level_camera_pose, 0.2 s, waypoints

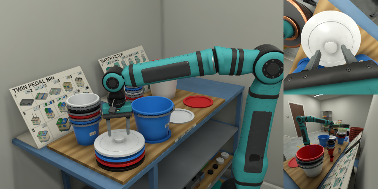R -117 587 1073, 0 100 0, -99 0 -14, 62. Camera 722, -2 37 93, 100 4 0
R471647518500600500401500486062

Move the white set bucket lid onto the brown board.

R471652518500600500401500486062
